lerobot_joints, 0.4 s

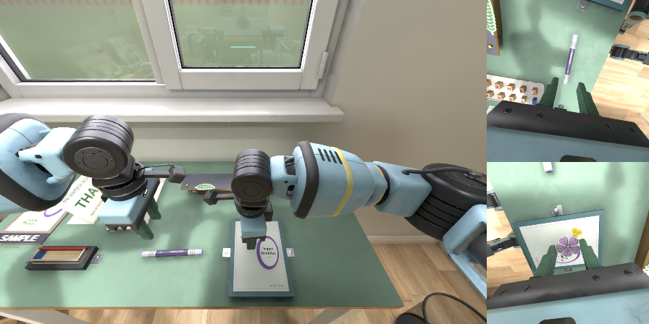R joints 113 17 -87 103 81 -92 -10, 455 -17 69, 1 0 -100, 100 9 1, 44. L joints 122 49 -84 122 92 -95 -16, 439 200 143, 1 0 -100, -100 -1 -1, 36. Torso joints 329. Base. Camera 224 0 499, 77 0 -64, 0 -100 0
{"right_j1.pos": 113.2, "right_j2.pos": 16.9, "right_j3.pos": -87.2, "right_j4.pos": 102.9, "right_j5.pos": 81.0, "right_j6.pos": -92.1, "right_j7.pos": -9.5, "right_grip.pos": 40, "left_j1.pos": 121.7, "left_j2.pos": 48.8, "left_j3.pos": -83.7, "left_j4.pos": 121.6, "left_j5.pos": 92.3, "left_j6.pos": -95.2, "left_j7.pos": -16.4, "left_grip.pos": 33, "t1.pos": 328.7, "forward.pos": 0.0, "left.pos": 0.0, "turn_left.pos": 0.0}

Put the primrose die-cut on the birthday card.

{"right_j1.pos": 110.2, "right_j2.pos": 16.9, "right_j3.pos": -89.2, "right_j4.pos": 105.7, "right_j5.pos": 78.0, "right_j6.pos": -90.6, "right_j7.pos": -6.4, "right_grip.pos": 38, "left_j1.pos": 121.7, "left_j2.pos": 48.8, "left_j3.pos": -83.7, "left_j4.pos": 121.6, "left_j5.pos": 92.3, "left_j6.pos": -95.2, "left_j7.pos": -16.4, "left_grip.pos": 33, "t1.pos": 328.7, "forward.pos": 0.0, "left.pos": 0.0, "turn_left.pos": 0.0}
